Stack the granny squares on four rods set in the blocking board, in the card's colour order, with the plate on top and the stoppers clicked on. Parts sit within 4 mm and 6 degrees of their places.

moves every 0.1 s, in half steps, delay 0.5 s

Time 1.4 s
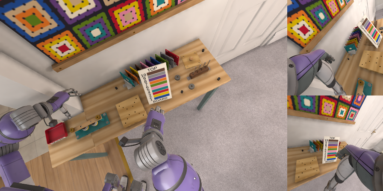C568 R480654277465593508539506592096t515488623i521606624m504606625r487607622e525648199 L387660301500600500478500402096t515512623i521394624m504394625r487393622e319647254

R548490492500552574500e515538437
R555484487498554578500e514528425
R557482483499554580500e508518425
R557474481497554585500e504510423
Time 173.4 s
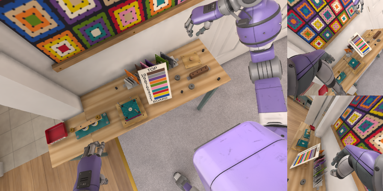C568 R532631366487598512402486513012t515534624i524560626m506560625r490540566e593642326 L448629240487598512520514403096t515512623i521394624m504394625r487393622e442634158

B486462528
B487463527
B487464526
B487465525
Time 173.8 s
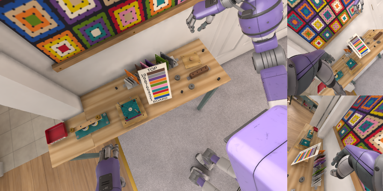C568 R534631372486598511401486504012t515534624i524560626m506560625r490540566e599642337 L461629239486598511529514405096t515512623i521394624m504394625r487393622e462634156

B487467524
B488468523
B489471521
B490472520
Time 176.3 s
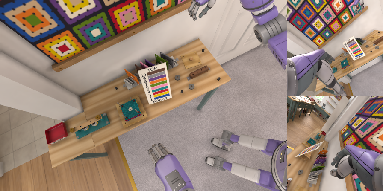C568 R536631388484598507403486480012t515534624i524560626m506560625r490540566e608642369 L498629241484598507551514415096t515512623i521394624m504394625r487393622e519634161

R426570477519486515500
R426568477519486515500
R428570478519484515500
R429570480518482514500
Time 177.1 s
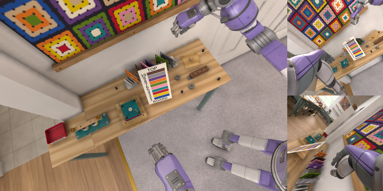C568 R513652381467592522410477462012t515534624i524560626m506560625r490540566e604659364 L498629241484598507551514415096t515512623i521394624m504394625r487393622e519634161

R426572485521472506500
R426572485521470503500
R429572486520472501500
R437572489518474503500
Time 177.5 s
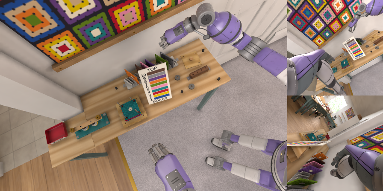C568 R497667377456585529419476446012t515534624i524560626m506560625r490540566e597666359 L498629241484598507551514415096t515512623i521394624m504394625r487393622e519634161

R448574490515478502500
R472562495508488501500
R490544498504496499500
R500524500
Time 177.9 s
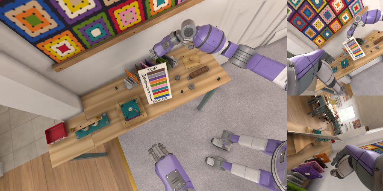C568 R481682374447579530433483428012t515534624i524560626m506560625r490540566e584667352 L498629241484598507551514415096t515512623i521394624m504394625r487393622e519634161

hold
R501502501
hold
hold
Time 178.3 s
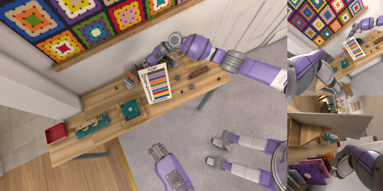C568 R472696373442576530443489418012t515534624i524560626m506560625r490540566e576665346 L498629241484598507551514415096t515512623i521394624m504394625r487393622e519634161

R500498500
hold
hold
R496514498
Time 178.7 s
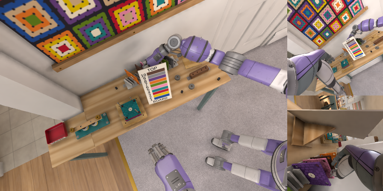C568 R472698373443576530443490418012t515534624i524560626m506560625r490540566e576666346 L498629241484598507551514415096t515512623i521394624m504394625r487393622e519634161

R495526497
R496532496
R499528499
R500518500
R500506500
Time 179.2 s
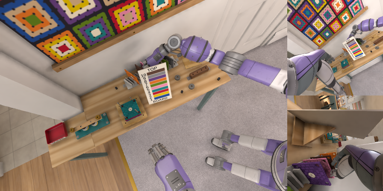C568 R472698373443576530443490418012t515534624i524560626m506560625r490540566e576666346 L498629241484598507551514415096t515512623i521394624m504394625r487393622e519634161

hold
hold
Rt500503500i500497500m500498500
Rt500505500i500494500m500496500
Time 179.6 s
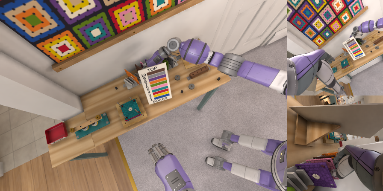C568 R471704372443576530443489418012t515534624i524560626m506560625r490540566e575667344 L498629241484598507551514415096t515512623i521394624m504394625r487393622e519634161

Rt500505500m500496500
Rt500505500i500494500m500496500
Rt500500499i500499499m500498500
Rt501507498i499496498m500498499
Rt501513495i498494497m500497497r500500497
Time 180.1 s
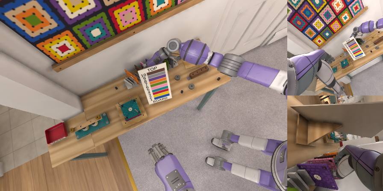C568 R472704372443576530443490418009t515535624i524559626m506559625r490540566e575667344 L498629241484598507551514415096t515512623i521394624m504394625r487393622e519634161

Rt502517494i498492497m500495497
R499498499r500500497
R499482499t502514495r500500497
R500462500
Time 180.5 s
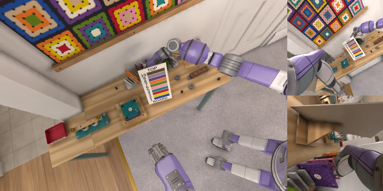C568 R472704372443576530443490418005t515536625i524555626m506556626r490540566e575667344 L498629241484598507551514415096t515512623i521394624m504394625r487393622e519634161

R501434501m499494497r500500497
R499416501501500501500
R493422501507502499500r500501497
R487434501510504496500
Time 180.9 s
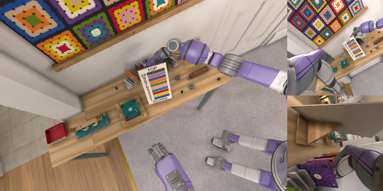C568 R471704372443576530443490419003t515538624i524555626m506556625r490540563e575667344 L498629241484598507551514415096t515512623i521394624m504394625r487393622e519634161

R482450497510504496500
R474454491513504499500r500501498
R455458476517504501500
R437456459521504503500
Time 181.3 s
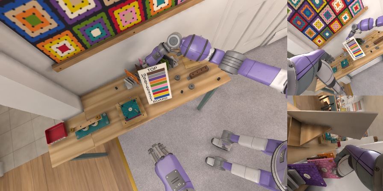C568 R471689373442575531443490419002t515538624i524555626m506556624r490540559e575663347 L498629241484598507551514415096t515512623i521394624m504394625r487393622e519634161

R436466442525500502500
R444480437530496500500
R460490439533492498500
R478496448533488492500
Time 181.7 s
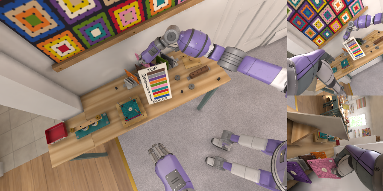C568 R467679372445573540440498420002t515538624i524555626m506556624r490542557e570656346 L498629241484598507551514415096t515512623i521394624m504394625r487393622e519634161

R487498452532484488500
R487500452531482486500
R490504450531482486500
R491506447532484485500
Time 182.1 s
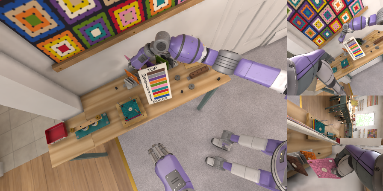C568 R454672360444564553441514420002t515538624i524555626m506556624r490542556e562652338 L498629241484598507551514415096t515512623i521394624m504394625r487393622e519634161

R493510447532484488500
R496514447532482488500
R500518449530480489500
R499516448530480492500
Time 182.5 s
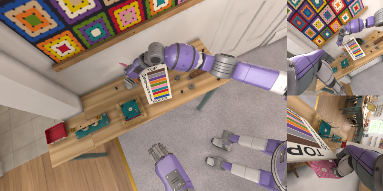C568 R451672350442555560452537420002t515538624i524555626m506556624r490542556e558650333 L498629241484598507551514415096t515512623i521394624m504394625r487393622e519634161

R500520449530480492500e495506488
R499518450530480492500
R499516450532480493500
R500516449532480493500
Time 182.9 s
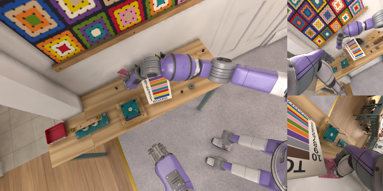C568 R449674339439546565467560427002t515538624i524555626m506556624r490542556e555650328 L498629241484598507551514415096t515512623i521394624m504394625r487393622e519634161

R501516453530480492500
R502514451530480492500
R503514452532480493500
R502514451532480493500
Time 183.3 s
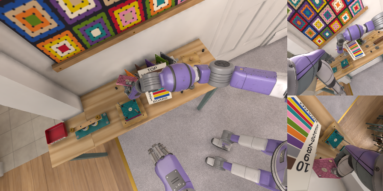C568 R449677327430533564483579441002t515538624i524555626m506556624r490542556e554652325 L498629241484598507551514415096t515512623i521394624m504394625r487393622e519634161

R502514451532480493500
R503512455530480492500
R504516454530480492500
R503518458529482493500
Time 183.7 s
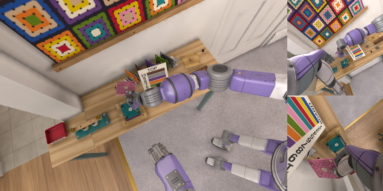C568 R449680318424524560493590456002t515538624i524555626m506556624r490542556e553653321 L498629241484598507551514415096t515512623i521394624m504394625r487393622e519634161

R501524467524484494500t501514495m500495498r500501500
R500530476519488497500e497500487
R499534487510494499500e496496493
R500532494504498499500
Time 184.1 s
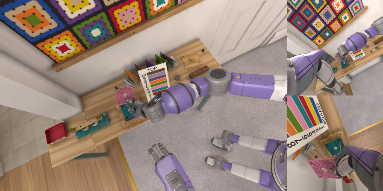C568 R449682307416515552503597478002t515538624i524555626m506556624r490542556e551654317 L498629241484598507551514415096t515512623i521394624m504394625r487393622e519634161

R501524499
R500510500500498500500
hold
hold
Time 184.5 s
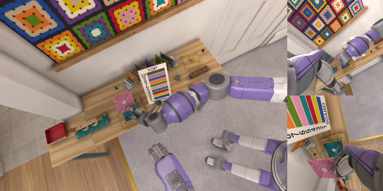C568 R449688300411509546507600495002t514538624i524555626m506556625r490543556e550654313 L498629241484598507551514415096t515512623i521394624m504394625r487393622e519634161

hold
R497512497497502500500
R496524496493502501500
R496528496493502501500
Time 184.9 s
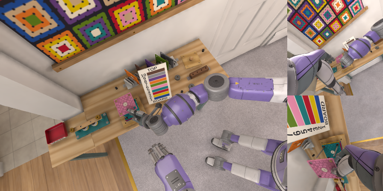C568 R449692300411509545508600496002t514538624i524555626m506556625r490543556e551655313 L498629241484598507551514415096t515512623i521394624m504394625r487393622e519635161

R497526497494502500500
R499526499496500498500
R500526500495500497500
R501530501488500495500e500500500
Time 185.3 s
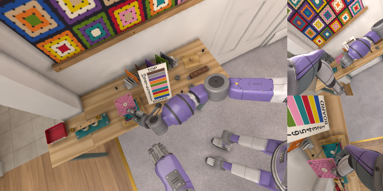C568 R449694300411510545508600494002t514538624i524555625m506556625r490543556e551656312 L498629241484598507551514415096t515512623i521394624m504394625r487393622e519635161

R501534501479500492500e498494504
R500534506478500490500
R500532506478498490500
R500524503482498492500
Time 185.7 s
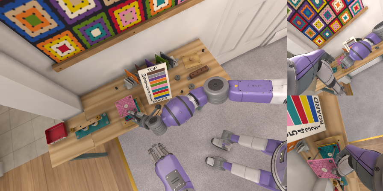C568 R448701299412513545509599489002t514538624i524555625m506556625r490543556e551658310 L498629241484598507551514415096t515512623i521394624m504394625r487393622e519635161

R501516501488500495500
R500508500
hold
hold
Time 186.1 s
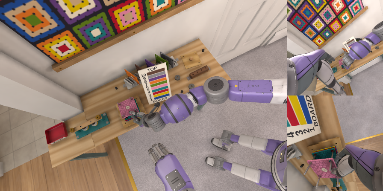C568 R448707300413525542515596475002t514538624i524555625m506556625r490543556e551658311 L498629241484598507551514415096t515512623i521394624m504394625r487393622e519635161

hold
hold
Rt501507498i499496499m500497499
Rt500499500i500499500m500499500
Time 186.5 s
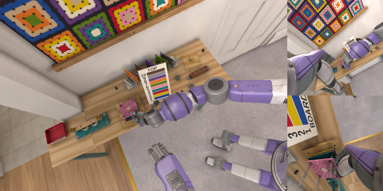C568 R449710300413529541517594470002t514538624i524555625m506556625r490543556e551659310 L498629241484598507551514415096t515512623i521394624m504394625r487393622e519634161

Ri500501500m500501500
Rt500499500i500502500m500502500
Rt500499500i500503500m500503500
Rt500498500i500503500m500503500
Rm500501500
hold
Rm500499500
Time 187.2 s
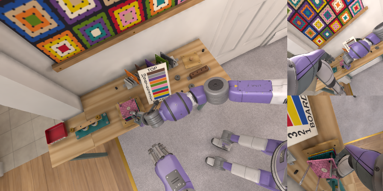C568 R449710300413529541517594470006t514536624i524557626m506558625r490543556e551659310 L498629241484598507551514415096t515512623i521394624m504394625r487393622e519634161

Ri500501500r500500501
hold
hold
R505500488
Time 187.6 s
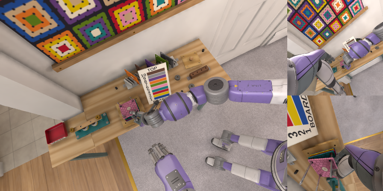C568 R448710300413529541517594470010t514535624i524560626m506560625r490543556e551659310 L498629241484598507551514415096t515512623i521394624m504394625r487393622e519634161

R510498478
R510498478
R507500483
R507500483
R510494484
R522476486493502501500e505488533
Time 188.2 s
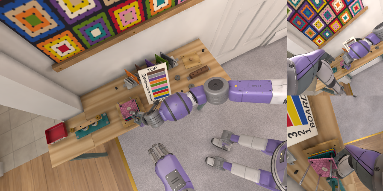C568 R449710298413529541517594470011t514535624i524560626m506559625r490543557e551659310 L498629241484598507551514415096t515512623i521394624m504394625r487393622e519634161

R536456492483504502500r500499502e513484560
R547440514474508504500t501499500m500501500r500498504e526488584
R549432537467510505500r500499505e538492594
R542434556463512506500r500499505e547492592
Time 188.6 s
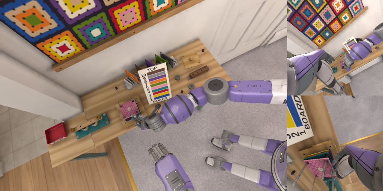C568 R451709294413529541517594470011t514535624i524561626m506559625r490543557e552660311 L498629241484598507551514415096t515512623i521394624m504394625r487393622e519634161

R533436567463512506500r500499505
R529440573464514505500
R529440578466516504500
R526438581466516504500r500500501
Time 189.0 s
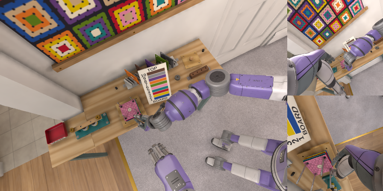C568 R459699295414532540513589456011t515534624i524561626m506560625r490541560e557657327 L498629241484598507551514415096t515512623i521394624m504394625r487393622e519635161

R525440579466516504500
R525440579466518504500
R525438579467518505500
R525440579467518505500
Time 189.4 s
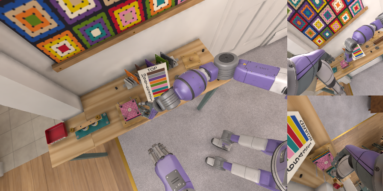C568 R467685311417541539503572431012t515534624i524561626m506560625r490540565e567655343 L498629241484598507551514415096t515512623i521394624m504394625r487393622e519634161

R526442581466518504500
R525446582467518502500
R524450585467518502500
R524464591467518502500
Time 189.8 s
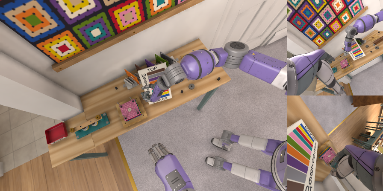C568 R472674326420547538493555417012t515534624i524561626m506560625r490540566e577653353 L498629241484598507551514415096t515512623i521394624m504394625r487393622e519634161

R523482589470518500500
R521498578476518497500e525492516
R518512559482514497500
R515520548486512496500
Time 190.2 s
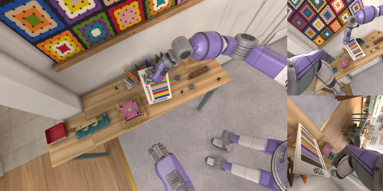C568 R478662343424554536481533408012t515534624i524561626m506560625r490540566e585650359 L498629241484598507551514415096t515512623i521394624m504394625r487393622e519634161

R514522541487512498500
R514530541487512498500
R516536539487512498500
R515534532489510496500
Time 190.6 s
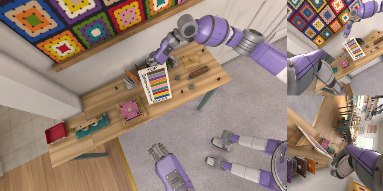C568 R483659361429562533469514406012t515534624i524561626m506560625r490540566e590650362 L498629241484598507551514415096t515512623i521394624m504394625r487393622e519635161

R514532525492508497500
R513534521493508498500
R516542524490510498500
R523560533486514496500
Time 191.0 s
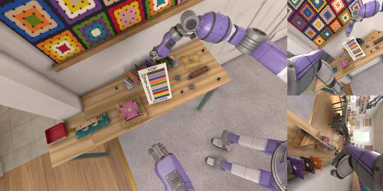C568 R486664369433566532461505408012t515534624i524561626m506560625r490540566e594652363 L498629241484598507551514415096t515512623i521394624m504394625r487393622e519634161

R529576539485516498500
R530586537485516498500
R525584531487514498500
R514570519492508499500
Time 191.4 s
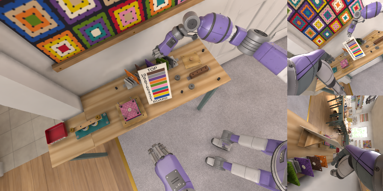C568 R489672375436570532455500411012t515534624i524561626m506560625r490540566e597655363 L498629241484598507551514415096t515512623i521394624m504394625r487393622e519634161

R505554506
R500528500
hold
hold
